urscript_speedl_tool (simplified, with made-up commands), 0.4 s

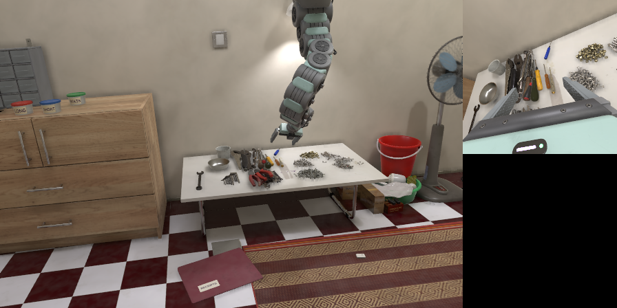R 241 598 1791, -24 69 68, 97 21 12, 110. Base. Camera 1065, -2 34 94, 100 6 0

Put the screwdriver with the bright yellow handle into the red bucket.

speedl(in_tool([-0.009, 0.002, 0.010, 0.00, 0.00, 0.00]), a=5)
rq_move(0)
set_base([0.000, 0.000, 0.000])
